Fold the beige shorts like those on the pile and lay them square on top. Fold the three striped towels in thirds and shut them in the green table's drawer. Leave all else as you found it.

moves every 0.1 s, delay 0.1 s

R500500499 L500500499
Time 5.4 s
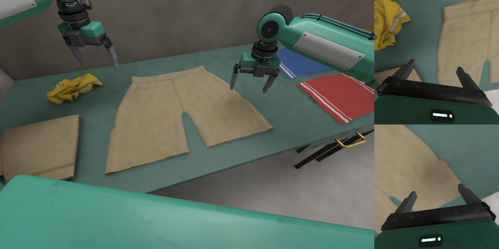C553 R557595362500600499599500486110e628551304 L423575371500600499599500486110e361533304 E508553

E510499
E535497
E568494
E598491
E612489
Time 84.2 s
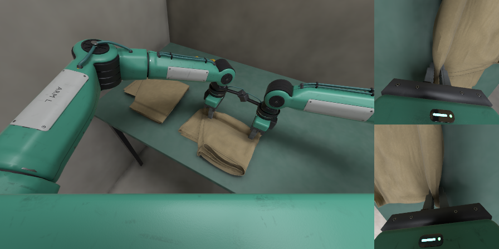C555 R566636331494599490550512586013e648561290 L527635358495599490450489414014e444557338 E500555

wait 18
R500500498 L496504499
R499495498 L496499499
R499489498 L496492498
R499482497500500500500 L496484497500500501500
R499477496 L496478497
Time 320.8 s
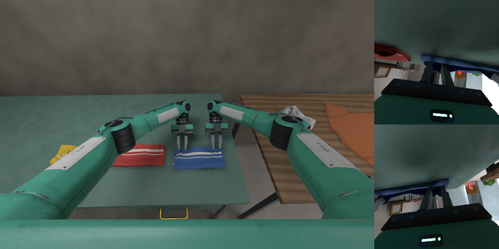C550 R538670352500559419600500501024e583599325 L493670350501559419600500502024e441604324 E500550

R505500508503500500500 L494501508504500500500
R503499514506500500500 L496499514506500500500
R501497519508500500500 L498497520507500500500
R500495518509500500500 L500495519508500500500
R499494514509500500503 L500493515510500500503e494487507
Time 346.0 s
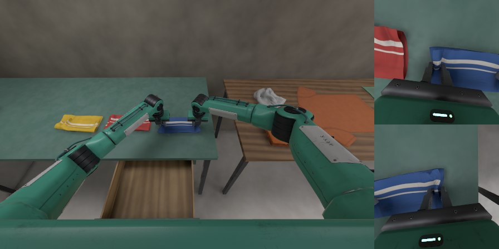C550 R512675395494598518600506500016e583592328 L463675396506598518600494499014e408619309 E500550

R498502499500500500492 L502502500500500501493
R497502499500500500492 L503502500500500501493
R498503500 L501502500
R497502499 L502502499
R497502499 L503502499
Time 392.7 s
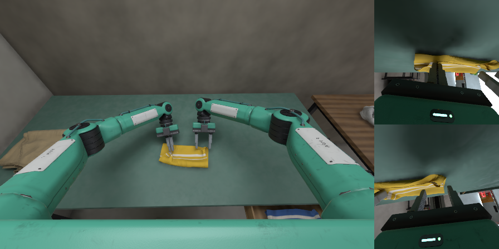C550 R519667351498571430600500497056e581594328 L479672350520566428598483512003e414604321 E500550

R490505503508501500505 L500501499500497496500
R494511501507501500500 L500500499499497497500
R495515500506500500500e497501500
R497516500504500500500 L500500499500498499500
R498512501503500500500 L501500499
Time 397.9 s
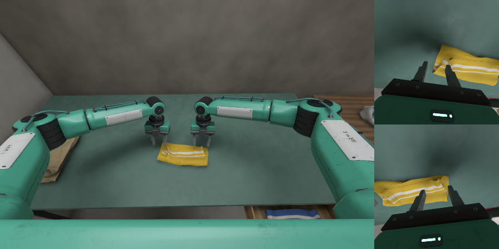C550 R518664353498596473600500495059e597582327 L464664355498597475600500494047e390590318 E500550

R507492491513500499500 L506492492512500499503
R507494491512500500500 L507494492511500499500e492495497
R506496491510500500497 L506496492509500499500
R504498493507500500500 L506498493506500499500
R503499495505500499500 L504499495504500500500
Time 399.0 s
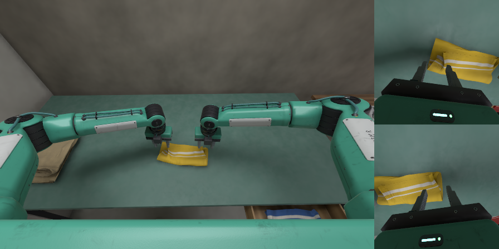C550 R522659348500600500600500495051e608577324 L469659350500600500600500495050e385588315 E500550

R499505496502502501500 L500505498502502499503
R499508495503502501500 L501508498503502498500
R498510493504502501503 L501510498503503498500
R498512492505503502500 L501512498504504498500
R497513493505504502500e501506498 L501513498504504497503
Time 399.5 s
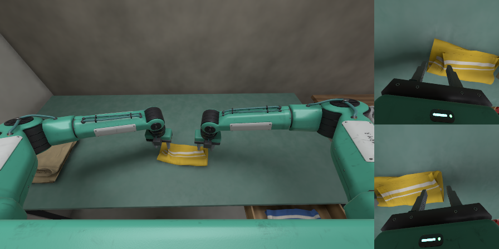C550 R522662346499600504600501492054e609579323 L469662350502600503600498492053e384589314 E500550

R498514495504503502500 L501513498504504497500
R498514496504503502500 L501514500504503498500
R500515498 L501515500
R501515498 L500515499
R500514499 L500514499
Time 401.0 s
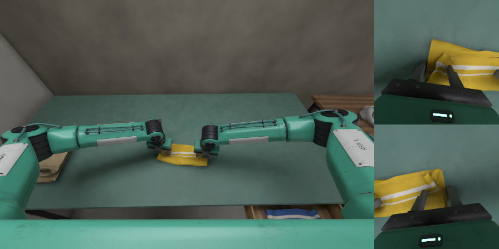C550 R521675344496599511599505487053e608587321 L469675350506599509599495486056e383595312 E500550

R496502500 L504502499
R497502500501500500493 L503502499500500500492
R497502499 L505502499
R497502499500500500492 L504502498500500500492
R496502499 L504502498
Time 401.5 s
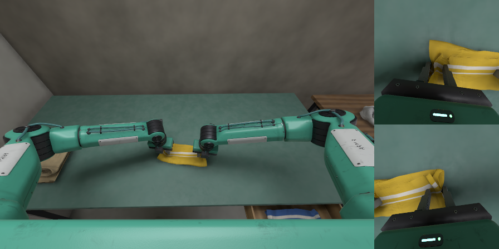C550 R519675344496599511599505487032e607587321 L471675350506599509599495486033e385595312 E500550

R497502499500500500492 L503502499501500500492
R497503500 L503502499
R497503500500500499492 L504503498500500500491
R497503500500500499492 L504503498500500500491
R497503500500500500494 L504503499
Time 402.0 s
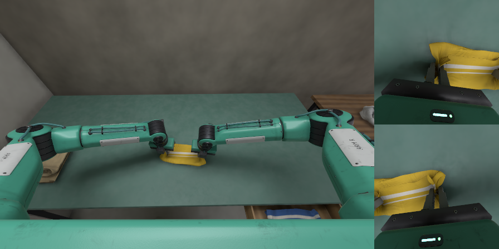C550 R517675344496599511599505487011e605588322 L472675350507599510599495486008e386596313 E500550

R497503499500500500494 L504503499
R498503499500500500495 L504503499
R498503499500500500495
R499503499500500500495
hold
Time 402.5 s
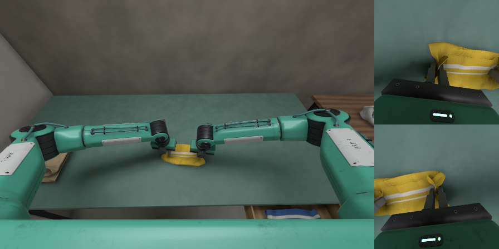C550 R516675344496599511599505487010e604588322 L474675350507599510599495486008e387596313 E500550

hold
hold
R500498499e499495502 L500498499
R500493499 L500493499
R499487500500499500500 L500487499500499500495
R500481499 L500482498
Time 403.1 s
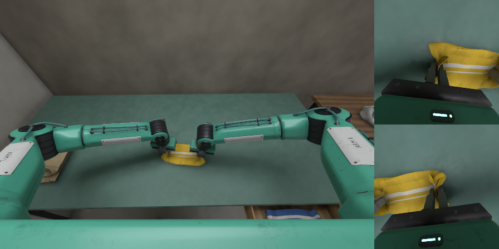C550 R516673344496599511599505487010e604587323 L474673349507599510599495486007e387596313 E500550

R501477496500498500500 L501478496500498500500
R503476494500498500500 L502477493500497500500
R506477490500498500500 L506477488e499490504
R508479485500497500500 L508478482500498500500
R509481482e512487497 L509481478500497500500
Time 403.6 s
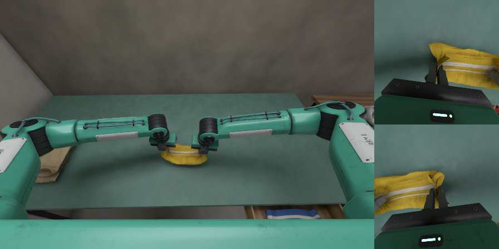C550 R518661341496599511599505491010e608581323 L476661345506599510599495489005e385591314 E500550

R509484481500498500500 L509484476500497500500
R509488480500497500500 L508488475499497500500
R509491480500497500500 L508491475499497500500
R508493480499497499500 L508493475500497500500
R507494479499497499500 L507494474500497500500
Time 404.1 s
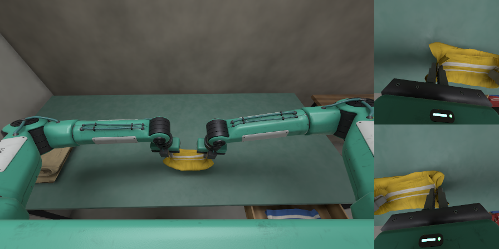C550 R523654331495599511600506496010e615576320 L480653333506599510600495495005e386591315 E500550

R507496480500497500500 L506496476500497500500e505502502
R506498482 L506497479
R504499486500498500500 L505499483500498500500
R503500490 L503500488
L501501494
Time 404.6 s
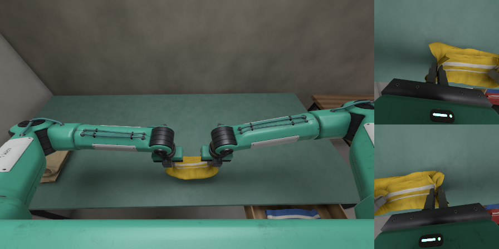C550 R526652322495599511600505501010e618576318 L483652323505599511600495500005e388593316 E500550

hold
hold
hold
hold
B497498500
B488494500
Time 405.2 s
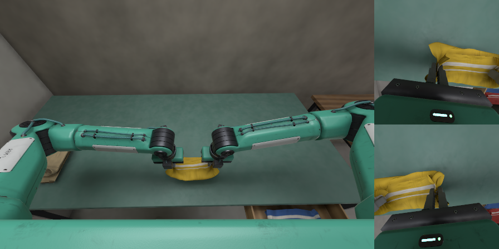C550 R526652322495599510600505501010e619576317 L484652322505599510600495499005e389593316 E500550

B476488500
B464482500
B454476500
B448473500
B446472501
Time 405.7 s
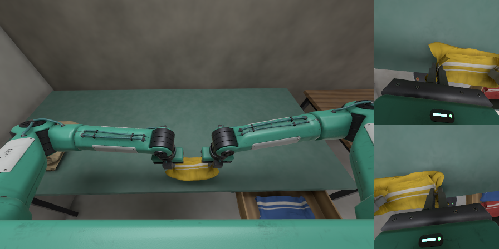C550 R526652321495599510600505501010e618576320 L484652321505599510600495499005e387593318 E500550

B446472500
B450474500
B457479500
B467484500
B479489500
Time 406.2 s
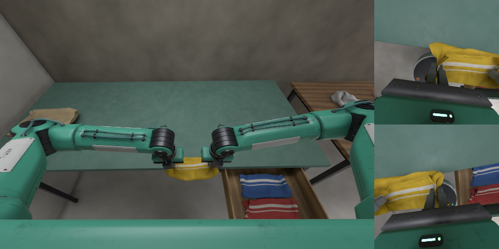C550 R526652322495599511600505501010e618576320 L483652322505599511600495499005e387593318 E500550

B492494500
B499491500
B499480500
B497466500
B495453499
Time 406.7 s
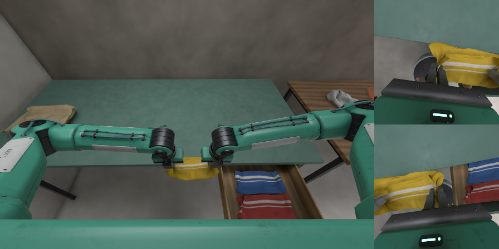C550 R527652321495599510600504501010e619576317 L484652322506599510600494500005e388593315 E500550

B495445499
B495440500
B495439500
B494441499
B495445499
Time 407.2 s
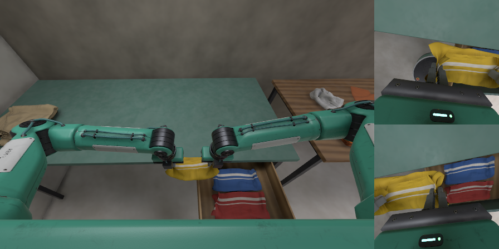C550 R526652322495599510600505501010e616576317 L484652322505599510600495499005e385593316 E500550

B496454499
B497464499
B498477500
hold
hold
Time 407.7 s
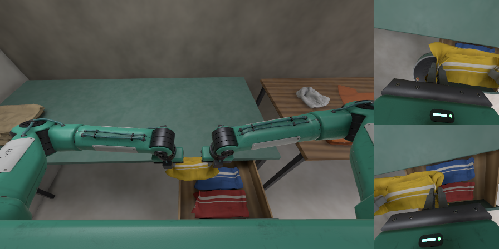C550 R525652322494599510600506501010e617576317 L483652322505599510600495500005e387593316 E500550

hold
hold
hold
R505500499 L505500499
R508500499 L508501499
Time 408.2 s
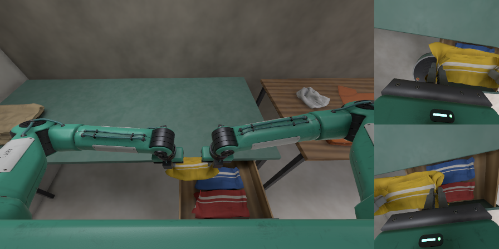C550 R526652322495599510600505501010e619576317 L484652322505599510600495499005e388593316 E500550

R514501499 L514501498
R519502499501500500500 L519501498501500500500
R523503498 L522502499
R526504498 L524503498
R526504499 L525504498501500500500
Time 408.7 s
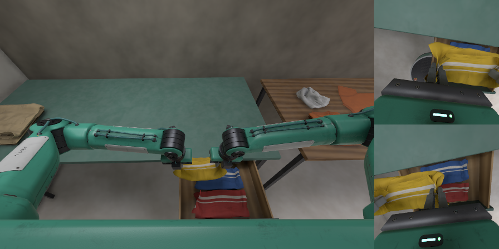C550 R535652321495599511600505501010e627575312 L493652321505599511600495499005e397596319 E500550

R525505499501500500500e520493482 L524505499
R525506499 L524506499e525503508
R525507499 L523506499501499500500
R525509499501500499500 L524509500
R525512499 L524513499501500500500
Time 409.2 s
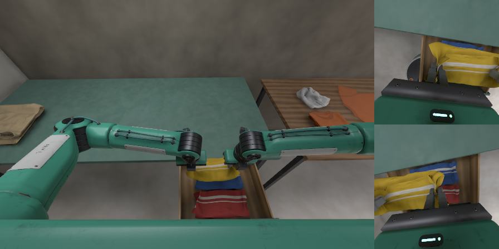C550 R549655321494599512600506501010e638572301 L506655321505599512600495500005e410598323 E500550

R525515499 L523515499
R523517500501500500500 L521517499501500499500
R518518500 L517518500
R512519500 L512519500501500500500
R508521500 L507521500501500500500
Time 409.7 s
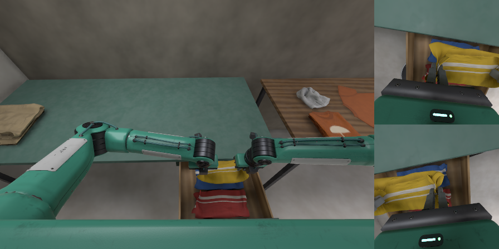C550 R560664322494599514600505501010e645573291 L517664322505599513600495499005e422604323 E500550

R506523500501500500500 L504523500e505507497
R504524500e497507502 L502524500501500500500
R503526501501500500500 L502526501501500500500
R502527501 L501527501
R501528501501501500500 L501528501501500499500
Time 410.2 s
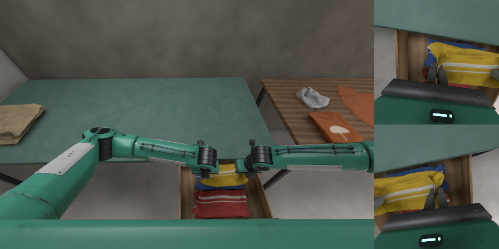C550 R563677322494599515600505501009e644577290 L519677322505599515600495499005e425609321 E500550

R500527502502501500500 L500527501502500499500
R500525502502500500500 L499525502
R500526501 L499526502501500500500e504508495
R500525502501500499500 L499525502502500500500e505507496
R500522502 L500522502
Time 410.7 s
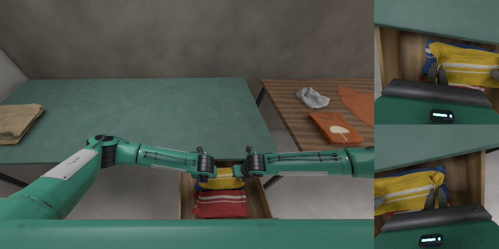C550 R564692324494598517600505501009e641585292 L519691324505598517600495499005e427615317 E500550

R499518502e493508505 L499519502
R499513502e495505504 L499514502
R499509501e497503503 L500509501
R500506500e499502501 L500505500
R500502499
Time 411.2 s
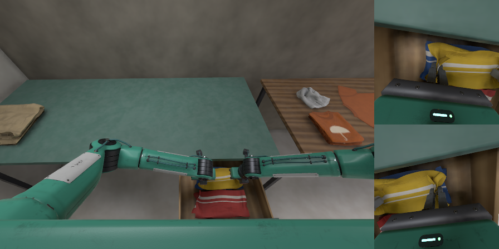C550 R564699325495598517600505501009e638590294 L519699325505598518600495499005e428618315 E500550

hold
L499500499
hold
hold
hold
R499500499
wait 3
R500501500501500500510 L499501499500500501510
R500501500502500499519 L498501499501499501523
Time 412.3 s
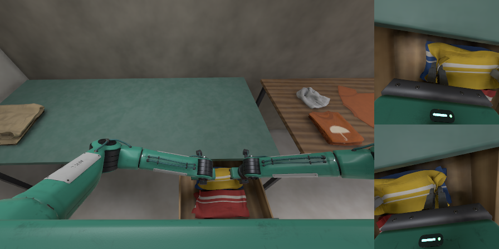C550 R564699325495598517600505501009e638590294 L519699325505598518600495499005e428618315 E500550

R504500500502500498500 L495501500502499502500
R508499501502501497512 L490500501502500503512
R515500503502501497500 L483499503502500503500
R521500504503501498500 L477500504503499502500
R523499505503500499500 L476500504503499501500
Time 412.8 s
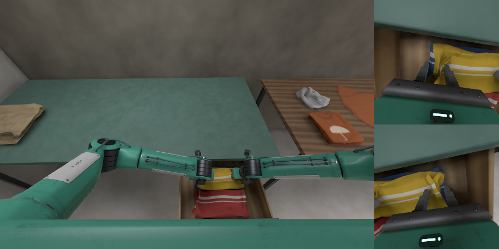C550 R567699325499598520600501500040e639590292 L515699325501598520600499499040e426617315 E500550

R520498504503500499500e509491492 L479499504503500501500e483494502
R512493502 L487493502
R505487498500500500500 L494487499500500500500
R501480495499500500500 L499480495499500500500
R500476494499500500500 L499477494498500500500
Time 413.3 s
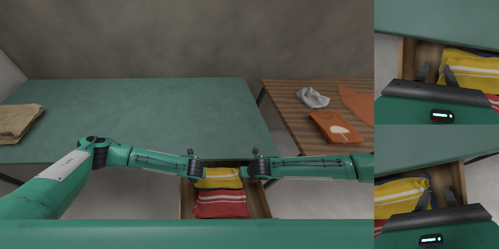C550 R576696327500597524600500500040e644585288 L507696327500597524600500500040e419615316 E500550

R500477493498500500500 L499477493498500500500
R500479492497500500500 L499479493498500500500e497490506
R499480491497500500500 L500480491497500500500e499490506
R499481490497500500500 L500481490497500500500
R499481489497500500500 L501481489497500500500
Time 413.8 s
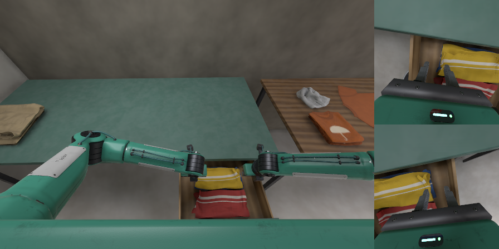C550 R576684323500598520600500500040e648579284 L507684323500598520600500500040e417610318 E500550

R498481489497500500500e504489497 L501482489497500500500
R498484489 L501484489497500500500
R498487490498500500500 L501487490
R498490493 L501490492499500500500
R498493495499500499500 L500494495499500500500
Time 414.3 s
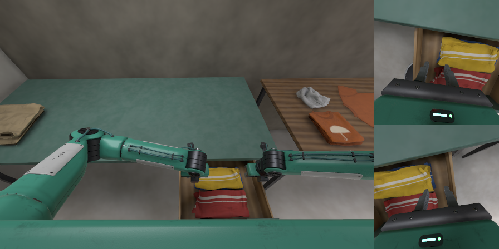C550 R575675318499599515600501500040e651574281 L507675318500599515600500500040e416608320 E500550

L500497497
hold
hold
hold
R499501497500498500500 L500504501
R498502495501496499500 L500507504
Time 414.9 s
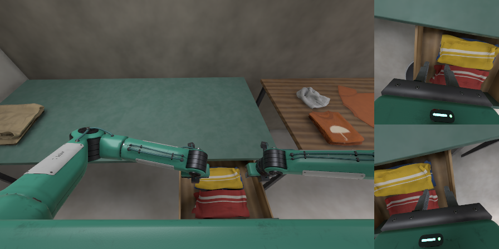C550 R575673317500599514600500500040e651573281 L508673317500599514600500500040e416608320 E500550

R497503492502494498500 L501511506501500500500
R496504489503492497500 L502514508e505501500
R495504487504490497500 L502517509502500500500
R493504485504489497497 L502518510502500500500
R493504484504488496500 L501519507502500500500
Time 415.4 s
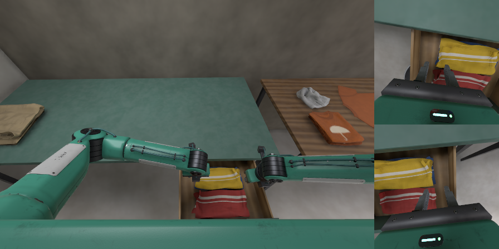C550 R573674313502598518599496513040e650575281 L509679321500599516600500500040e418609320 E500550

R492503484504488495500 L501517505
R492502483503488495500 L500517504
R491501483503489495500e493507509 L500516503501500500500
R491502484503489494500 L499515502
R490502483504489494500 L499514502501500500500
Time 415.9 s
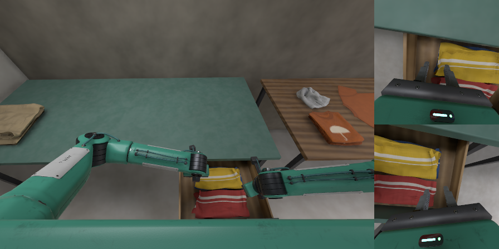C550 R570676304505597525593487533037e648579283 L509688324499598518600501500040e420613318 E500550

R489501483504489494500 L500513501501500499500
R489500483503489494497 L500512501e502502499
R490501483502488494500e491516505 L499512500501500500500
R490502483503488494500e492521500 L498511500
R490502482503489495500e491520501 L498510499
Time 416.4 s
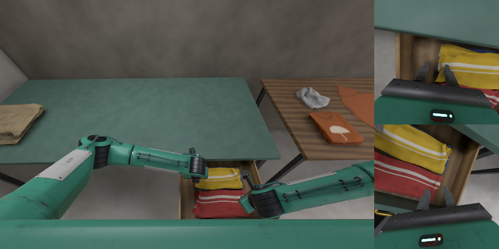C550 R564676296509594532582474552034e643586288 L509695325500598519600500500040e421615316 E500550

R489501482502489495500e490520501 L497509500
R489501483502489494500e488520503 L497508500
R489501482503489494500e488522501 L497507500
R490501482503488494500e489524496 L497504500
R490501482503488494500e491524493 L497502499
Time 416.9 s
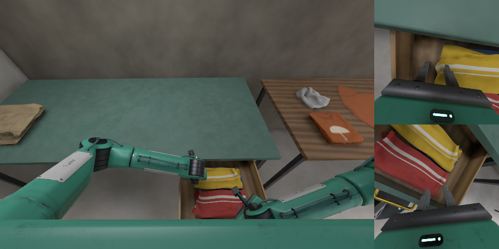C550 R559677287511591539566464566034e638598288 L508700325500598519600500500040e421616315 E500550

R489501482503489494500e488523496 L497501499
R489501482502489494500e488522495
R489501482502488494500e490522491 L497501500
R489501482503488495500e491523488 L497501499
R489501482503489495500e491522487 L497500499
